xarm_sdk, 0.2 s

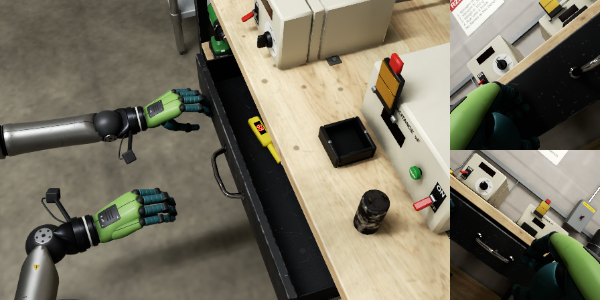R 459 170 846, 65 26 -71, 67 26 70, 34, tips 15 23 124, 21 71 125, 4 71 125, -13 72 122, -28 74 110. L 542 445 778, 75 17 -64, -62 -15 -77, 40, tips 15 -18 124, 21 -75 125, 4 -73 124, -12 -76 122, -28 -78 110. Camera 604 -295 1727, -1 56 -83, 100 -5 -4
right.set_servo_cartesian([459.0, 170.2, 845.6, 135.6, 0.0, 111.4])
right.set_gripper_position(297)
right.move_thumb(14.6, 22.7, 124.0)
right.move_index(20.5, 71.5, 125.4)
right.move_middle(4.5, 71.0, 125.3)
right.move_ring(-13.0, 71.7, 121.9)
right.move_little(-27.5, 74.1, 109.5)
left.set_servo_cartesian([542.3, 444.5, 778.5, -129.5, -0.5, -76.7])
left.set_gripper_position(357)
left.move_thumb(15.0, -18.5, 124.1)
left.move_index(21.2, -74.7, 125.3)
left.move_middle(3.9, -72.8, 124.4)
left.move_ring(-12.2, -75.6, 121.9)
left.move_little(-27.9, -77.5, 109.5)

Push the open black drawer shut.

right.set_servo_cartesian([459.3, 169.8, 845.1, 135.7, 0.0, 111.5])
right.set_gripper_position(296)
right.move_thumb(14.8, 22.7, 124.1)
right.move_index(20.6, 72.0, 125.5)
right.move_middle(4.5, 70.9, 125.3)
right.move_ring(-13.0, 71.8, 121.9)
right.move_little(-27.6, 74.3, 109.5)
left.set_servo_cartesian([581.4, 454.3, 778.4, -129.9, -0.5, -76.7])
left.set_gripper_position(377)
left.move_thumb(15.2, -18.4, 124.1)
left.move_index(21.3, -75.4, 125.4)
left.move_middle(3.9, -77.1, 125.3)
left.move_little(-27.8, -77.2, 109.5)
